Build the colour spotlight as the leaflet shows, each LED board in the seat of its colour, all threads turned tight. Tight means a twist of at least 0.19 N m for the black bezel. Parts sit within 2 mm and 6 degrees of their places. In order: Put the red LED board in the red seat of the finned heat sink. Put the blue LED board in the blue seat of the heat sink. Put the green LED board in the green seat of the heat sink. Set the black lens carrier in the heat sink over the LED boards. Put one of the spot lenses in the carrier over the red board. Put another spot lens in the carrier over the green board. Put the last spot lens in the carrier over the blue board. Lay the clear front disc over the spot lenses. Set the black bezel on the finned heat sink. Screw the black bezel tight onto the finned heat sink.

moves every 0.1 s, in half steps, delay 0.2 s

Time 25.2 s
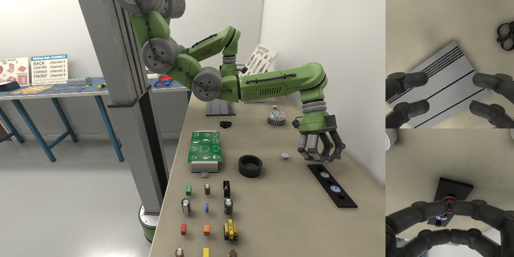C531 R591593348506585448597508524001t518492631i518508631m482506630r482494630e510543393 L540577460500600500433501426047t518532631i518469631m482469631r482532631e476532498

R505476605521474512500
R505478610520474514500
R505478610520472514500
R507478607519472511500
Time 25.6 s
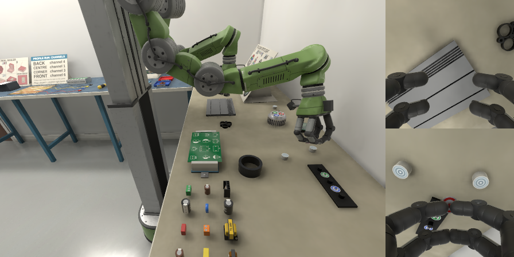C531 R592588366506593464591510540001t518492631i518508631m482506630r482494630e512539395 L540577459500600501433501426047t518532631i518469631m482469631r482532631e476532498

R505478605519472511500
R504478607520472509500
R506478608522472507500
R507480607520472506500
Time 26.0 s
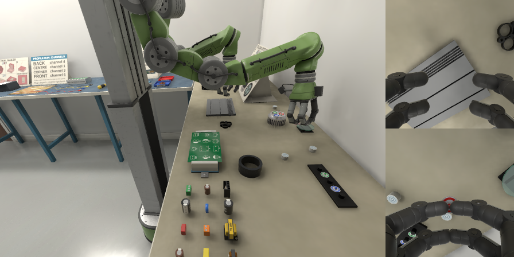C531 R594584386504597476581511557001t518492631i518508631m482506630r482494630e515535401 L540577460500600501433501426047t518532631i518469631m482469631r482532631e476532498

R506478601520472506500
R505478595520474506500
R503484577517480504500
R500488556511486502500
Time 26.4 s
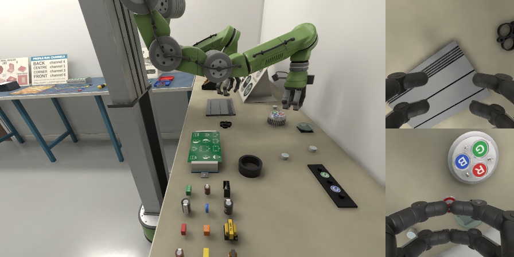C531 R595579412502600493565504576001t518492631i518508631m482506630r482494630e518531406 L540577460500600500433501426047t518532631i518469631m482469631r482532631e476532498

R500494529506492502500
hold
R498498499
hold
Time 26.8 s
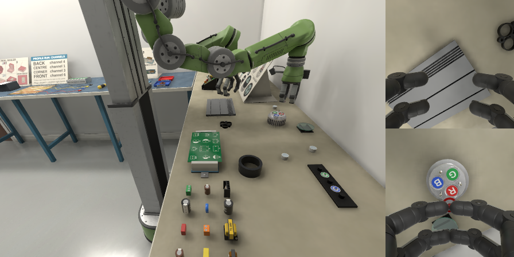C531 R596578422500600499558501582001t518492631i518508631m482506630r482494630e521529410 L540577460500600500433501426047t518532631i518469631m482469631r482532631e476532498

hold
hold
R497508498500516500500e498492499 Le501502498
R497518498500532500500
R495530497501550498500
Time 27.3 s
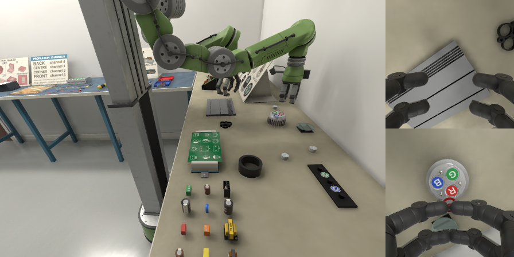C531 R596578422500600500558500582001t518492631i518508631m482506630r482494630e521529409 L540577460500600500433501426047t518532631i518469631m482469631r482532631e476532498

R493536495501560498500
R493534495500558500500
R495528497500548500500
R497524498500532500500
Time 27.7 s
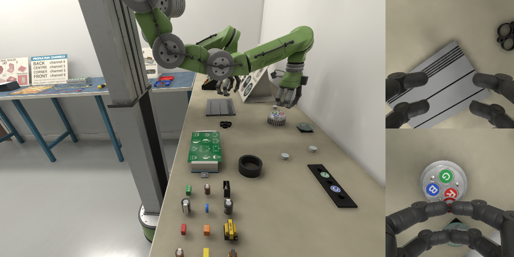C531 R596582422500600500578500563001t518492631i518508631m482506630r482494630e520531409 L540577460500600500433501426047t518532631i518469631m482469631r482532631e476533498

R497522498500518500500
R496520499
R497518501501502498500
hold
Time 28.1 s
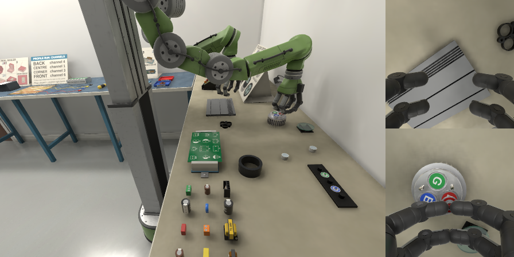C531 R595589421500600500594500535001t518492631i518508631m482506630r482494630e520534409 L540577460500600500433501426047t518532631i518469631m482469631r482532631e476533498

R498502499
hold
hold
R497498501
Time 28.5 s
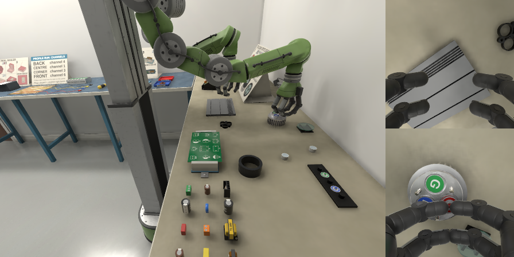C531 R595592421500600500594500534001t518492631i518508631m482506630r482494630e519535408 L540577460500600500433501426047t518532631i518469631m482469631r482532631e476533498

R496498502
R496498502499500502500
hold
hold
Rt500503498i500495498m500497499r500503499
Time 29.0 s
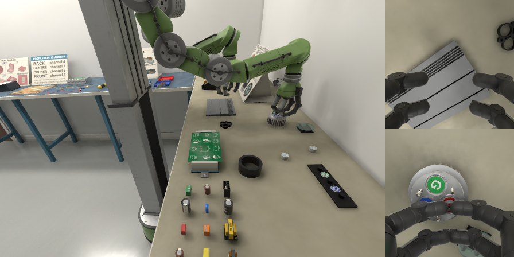C531 R595592421500600500594500535001t518492631i518508631m482506630r482494630e519535409 L540577460500600500433501426047t518532631i518469631m482469631r482532631e476533498

Rt500501499i500498499m500499499r500501499
Rt500499500i500501500m500501500r500499500
Rt500498500i500502500m500501500
Rt500497500i500503500m500502500r500498500
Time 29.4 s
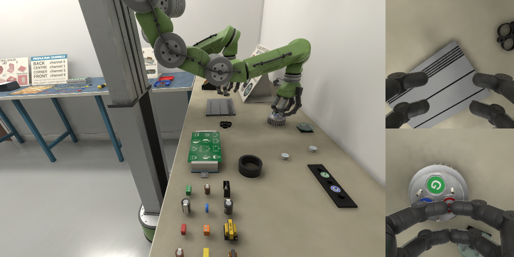C531 R595592421499600500594501535001t518491631i518508631m482506630r482493630e519535409 L540577460500600500433501426047t518532631i518469631m482469631r482532631e476533498

Rt500495500i500506500m500507500r500494500
Ri500504500
hold
hold
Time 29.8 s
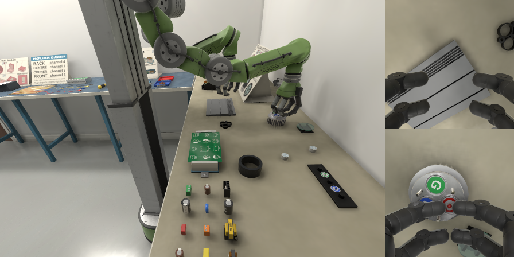C531 R595592421499600500594501535007t518488631i518511631m482508630r482491630e519535409 L540577460500600500433501426047t518532631i518469631m482469631r482532631e476533498

hold
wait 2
R499480494t500502499i500499499m500499500r500501500
R497466486501498498500i500499499
R497468459501496498500i500499500
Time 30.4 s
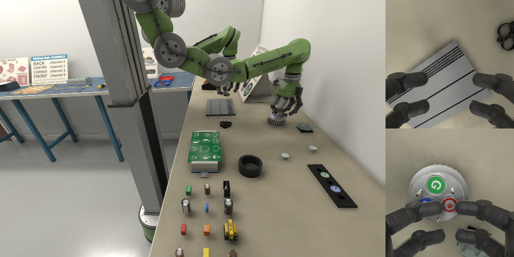C531 R595592421499600500594501535012t518486631i518514631m482514630r482487630e519535409 L540577460500600500433501426047t518532631i518469631m482469631r482532631e476533498

R494484431500494500500
R497494406499494502500
R498502394499492502500
R497506391500492500500
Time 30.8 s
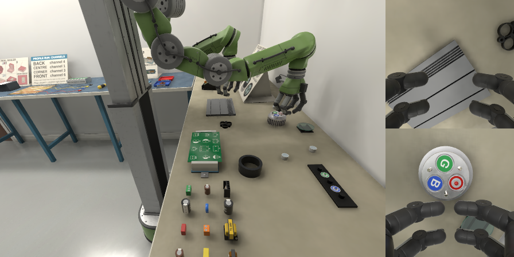C531 R595586413500600500593500537009t518488630i518513630m482513630r482487630e518534405 L540577460500600500433500426047t518532631i518469631m482469631r482532631e476533498

R496506393500492500500
R496504393498492499500
R496504393498490499500
R496506393498490499500
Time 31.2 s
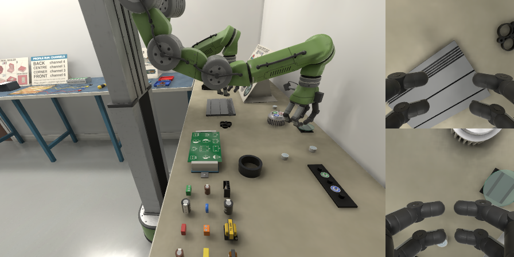C531 R594588390500600501591500542009t518488630i518513631m482513630r482487630e518534396 L540577459500600500433501426047t518532631i518469631m482469631r482532631e476533498

R496506393498492499500
R496506393500492500500
R496504393500492500500
R496504393498492499500
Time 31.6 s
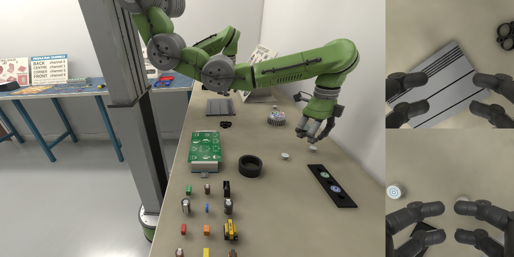C531 R594589370500600500588500548009t518488630i518513631m482513630r482487630e519533386 L540577460500600500433501426047t518532631i518469631m482469631r482532631e476533498

R496504393498492499500
R495502397498492499500
R497502406498492499500
R497502423498494499500
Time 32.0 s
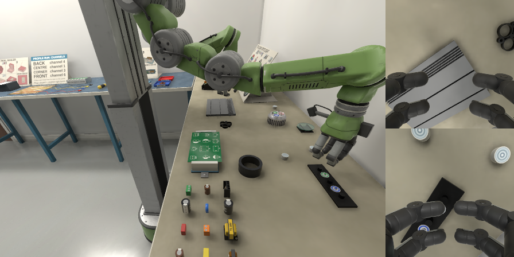C531 R593591344500600501584499554009t518488630i518513631m482513630r482487630e523528375 L540577459500600500433501426047t518532631i518469631m482469631r482532631e476533498

R497500444498496499500
R496498473
R497496493
R498498503
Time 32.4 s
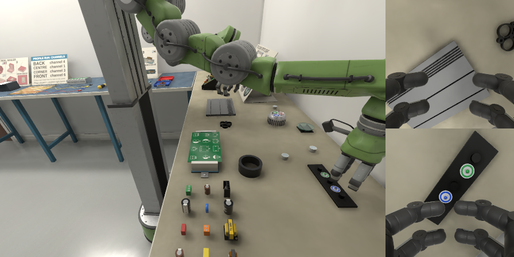C531 R593592327500600501582499558009t518488630i518513631m482513630r482487630e526521365 L540577459500600501433501426047t518532631i518469631m482469631r482532631e476533498

hold
R498500503
R498516503
R498532503497500501500
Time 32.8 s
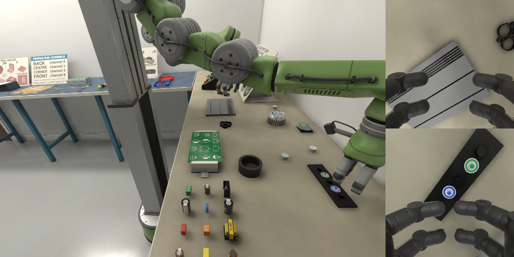C531 R593591326500600501582499558009t518488630i518513631m482513630r482487630e526521365 L540577459500600501433501426047t518532631i518469631m482469631r482532631e476533498

R498534503
R497530505
R498526503
R496520502
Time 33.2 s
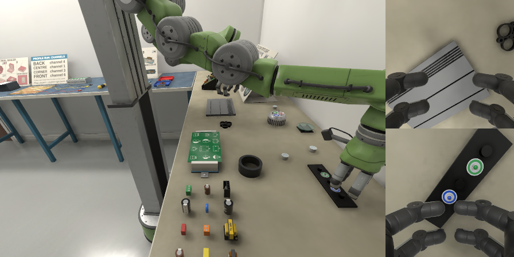C531 R593597326500600499582500558009t518488630i518513631m482513630r482487630e527522365 L540577459500600501433501426047t518532631i518469631m482469631r482532631e476533498

R496510502
hold
hold
R499496502
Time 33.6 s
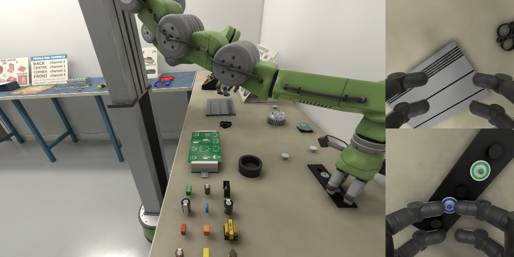C531 R592602326500600500582500558009t518488630i518513631m482513630r482487630e527522365 L540577459500600501433501426047t518532631i518469631m482469631r482532631e476533498

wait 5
R498496503
hold
hold
hold
Rt500504500i500495500m500495500r500505500
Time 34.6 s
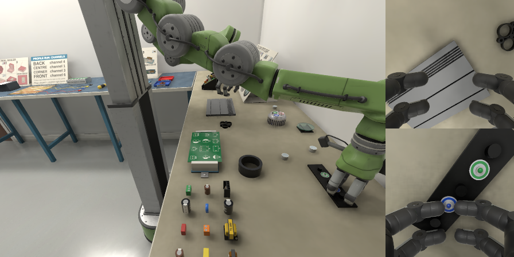C531 R593602326500600499582500558009t518488630i518513631m482513630r482487630e527522365 L540577459500600501433501426047t518532631i518469631m482469631r482532631e476533498

hold
Rt500504500i500495500
Rt500504500i500495500m500495500r500505500
Rt500499500i500499499m500495500r500504500
Rt500500499i500496498m500498499r500502499
Rt500502498i500494496m500497497r500504497
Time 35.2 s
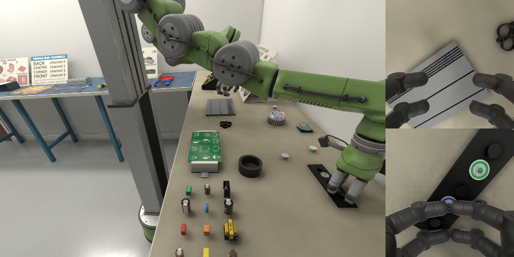C531 R593602326500600499582500558001t518491630i518509631m482508630r482492630e527522365 L540577459500600501433501426047t518532631i518469631m482469631r482532631e476533498

Ri500495497
Rt500504498i500494497m500496497r500505497
Rr500504498
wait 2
R498478503
